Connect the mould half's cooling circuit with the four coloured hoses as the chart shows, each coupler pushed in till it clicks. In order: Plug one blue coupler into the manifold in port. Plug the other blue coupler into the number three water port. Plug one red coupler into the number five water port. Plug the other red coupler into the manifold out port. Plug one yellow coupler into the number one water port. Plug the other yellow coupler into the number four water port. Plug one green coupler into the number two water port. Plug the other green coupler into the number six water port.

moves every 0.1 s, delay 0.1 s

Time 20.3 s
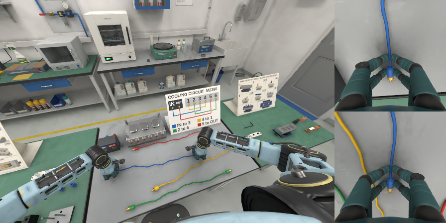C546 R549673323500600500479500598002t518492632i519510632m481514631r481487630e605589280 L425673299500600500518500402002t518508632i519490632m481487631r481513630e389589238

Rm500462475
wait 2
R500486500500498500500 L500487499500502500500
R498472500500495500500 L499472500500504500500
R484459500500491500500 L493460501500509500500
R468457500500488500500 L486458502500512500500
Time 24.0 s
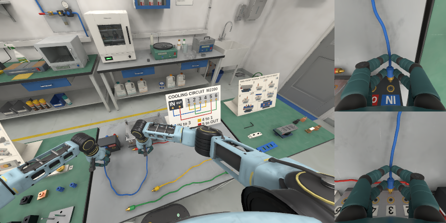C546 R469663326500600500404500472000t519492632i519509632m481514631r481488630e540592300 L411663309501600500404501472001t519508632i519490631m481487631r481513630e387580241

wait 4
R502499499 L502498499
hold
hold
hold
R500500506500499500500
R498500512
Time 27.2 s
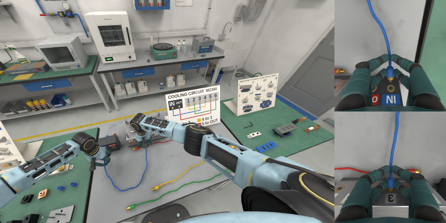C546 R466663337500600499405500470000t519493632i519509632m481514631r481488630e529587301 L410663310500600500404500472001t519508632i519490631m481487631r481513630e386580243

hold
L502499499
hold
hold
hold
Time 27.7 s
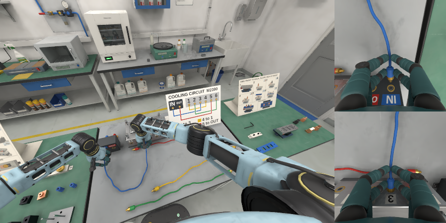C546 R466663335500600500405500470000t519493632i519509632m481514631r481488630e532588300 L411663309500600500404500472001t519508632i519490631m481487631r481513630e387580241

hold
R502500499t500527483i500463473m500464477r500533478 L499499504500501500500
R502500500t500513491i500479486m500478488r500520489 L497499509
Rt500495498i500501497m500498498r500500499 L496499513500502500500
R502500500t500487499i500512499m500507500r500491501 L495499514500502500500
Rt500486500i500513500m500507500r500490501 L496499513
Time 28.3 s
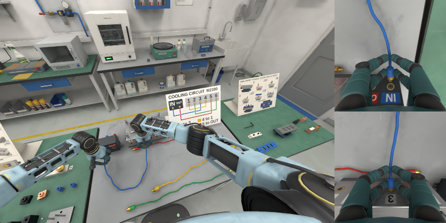C546 R466663336500600500405500470002t519491631i519510631m481515631r481487630e532588300 L410663311500600500404500473001t519508632i519490631m481487631r481513630e388580243

Ri500513501m500507501r500490501 L496499512
Rt500496500i500505500m500504500r500496500 L498499510
Ri500501500m500501500 L498499508
Rt500501500r500501500 L499499506
Rm500499500 L500499504
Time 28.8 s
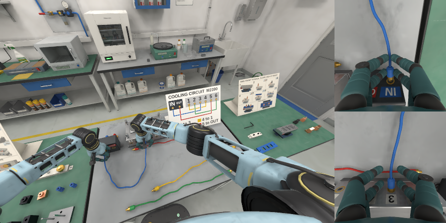C546 R466663336500600500405500470028t519478631i519522631m481522631r481478631e532588300 L408663316500600499403500474001t519508632i519490631m481487631r481513630e390581247

hold
hold
hold
L499499506
L498499510
L497499513
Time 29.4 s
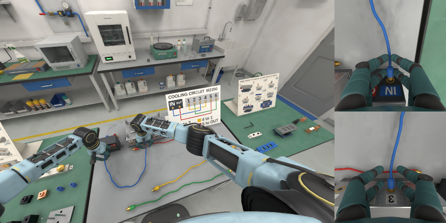C546 R466663336500600500405500470026t519479631i519521631m481521631r481478631e531588300 L408663317500600499403500474001t519508632i519490631m481487631r481513630e390581248

L497499515
L497499513
hold
hold
L498500510
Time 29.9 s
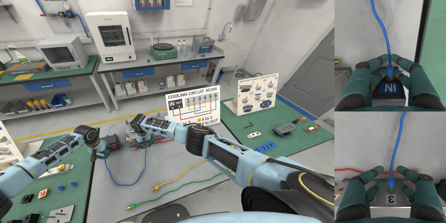C546 R466663337500600500405500470026t519479631i519521631m481521631r481479631e530588302 L407663321501600499403500474001t519508632i519490631m481487631r481513630e392582252

hold
L498500510
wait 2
L499500506
L500500502
L501500499
L502500497
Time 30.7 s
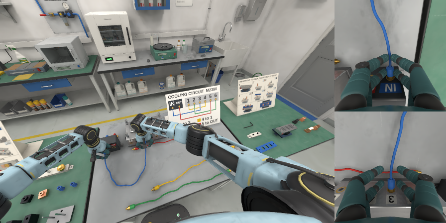C546 R466663337500600500405500470026t519479631i519521631m481521631r481479631e531588301 L407663320500600499403500474001t519508632i519490631m481487631r481513630e391582251

L502500497501501500500
L502500497
hold
hold
hold
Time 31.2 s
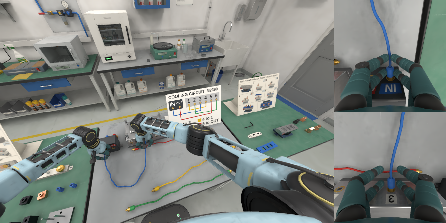C546 R466663336500600500405500470026t519479631i519521631m481521631r481479631e532588300 L408663318500600500403500475001t519508632i519490631m481487631r481513630e391581247

R502484499 L502500499t500475485i500535476m500534478r500466479
R504470499500501500500t500499500i500501500m500501500r500499500 L501500500t500489493i500519489m500519490r500481491
R518460500500506500500e530492516 Lt500507498i500497498m500500498r500500499
R535460500500512500500 L501499500t500513500i500489500m500492501r500508501
R552470501500518500500 Lt500514500i500487500m500492500r500509501
R562481501500522501500 Li500488501m500492501r500509501
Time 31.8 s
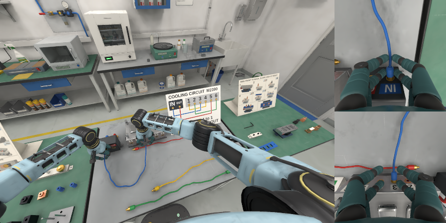C546 R471653336500600501403500475028t519478631i519522631m481522631r481478631e540587304 L408663318501600500403501475008t519513630i519488630m481484630r481515630e391581248

R567491501500524501500 Lt500503500i500495500m500496500r500504500
R569496501500525501500 L501497499i500499500m500499500r500501500
R569499501499526500500 L501486499m500501500r500499500
R570500501499526500500 L503473500500499500500t500502500i500498500m500498500r500502500
R569500502499526500500 L512461501500495500500e494486502
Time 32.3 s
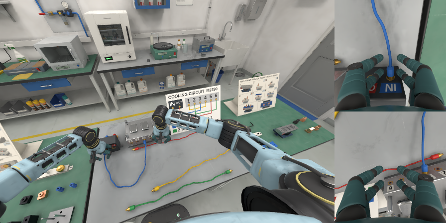C546 R496648337498600502400498507028t519478631i519522631m481522631r481478631e567589304 L407662318500600500403500475027t519521631i519478631m481478631r481522631e390581248

R570500504500525500500 L524456502500489500500e496486505
R569500509500525500500 L538461504500484500500e502489512
R569500514500525500500 L547469506500480500500e509497517
R568500520500525500500 L552479507499478500500e515502521
R567500526500525501500 L553484508500477500500
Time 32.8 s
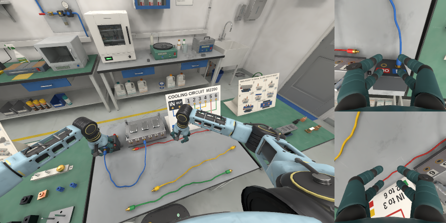C546 R523648340498600502409497542028t519478631i519522631m481522631r481478631e589587297 L417647320500600500408500461031t519524631i519476631m481476631r481524631e389576250

R566499530500525501500 L554487507500476500500
R565499534501524500500 L554487506500476500500
R564499535501524500500e515486495 L554487506500476500500
R564500535501523500500 L553488506500477500500
R563500536501524500500 L554488506500477499500
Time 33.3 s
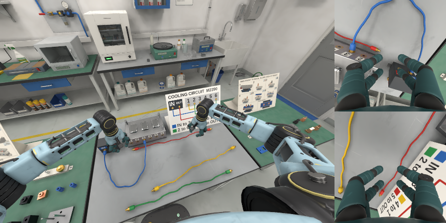C546 R550649352498600503429496570028t519478631i519522631m481522631r481478631e600581292 L439641323500600500426500433031t519524631i519476631m481476631r481524631e397579259

R561504535501524500500 L553488506500477499500
R554515532501524500500 L553488506501476499500
R544526526501523500500 L553488507501476500500
R527534517501519500500 L553488506501477500500
R513535508501513500500 L553487506500477500500e540497522
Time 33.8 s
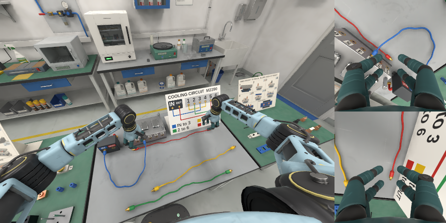C546 R573653366497600503456496590028t519478631i519522631m481522631r481478631e599580293 L460637326500600500452500412031t519524631i519476631m481476631r481524631e410581268

R503525502501507499500 L552487506500477499500
R499513499501503499500 L550488506501478499500
L543490504501481500500
R499500498 L534492502501485500500
L520494501
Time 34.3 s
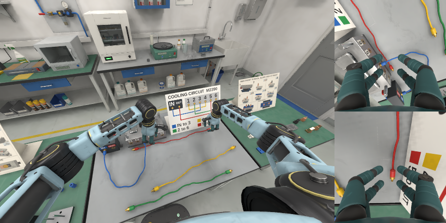C546 R577662368498600504467496594028t519478631i519522631m481522631r481478631e595584294 L481632329500600500482500402031t519524631i519476631m481476631r481524631e426580275

hold
hold
L500499499
hold
hold
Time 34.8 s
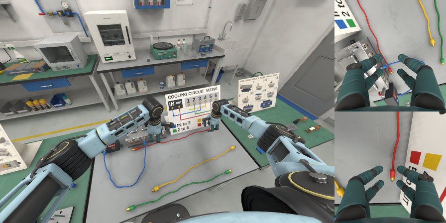C546 R577662368498600504467495594028t519478631i519522631m481522631r481478631e595584294 L486631329500600500489500401031t519524631i519476631m481476631r481524631e430580277

hold
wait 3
L499500498500499500500
R498499498
hold
R497499498
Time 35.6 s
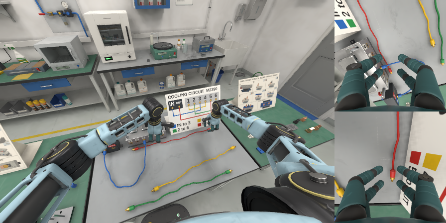C546 R576662368498600504467495594028t519478631i519522631m481522631r481478631e595584294 L487631329500600500490500401031t519524631i519476631m481476631r481524631e430580277

R498498499
hold
hold
hold
R499508502501502500500
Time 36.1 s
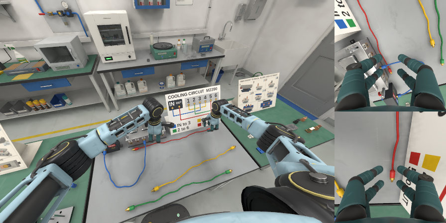C546 R576662368498600504467495594028t519478631i519522631m481522631r481478631e595584294 L487631329500600500490500400031t519524631i519476631m481476631r481524631e430580277

R498517505501503500500t500503499i500495499m500495499r500506499
R497523505501503500500t499500500i500501500m500499500r500501500
R497523504501502500500t500503499i500496499m500495499r500505499 L499499499
R498521501t500499501i500501501m500502501r500498501
R499518500
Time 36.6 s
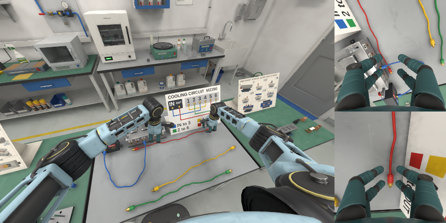C546 R575669370498600505470495595025t518479630i519520630m481519630r481481631e590586296 L487631329500600500490500400031t519524631i519476631m481476631r481524631e430580277

R500512499
Rr500499500
hold
Rt500506500i500495500m500494500r500506500
Rr500505500
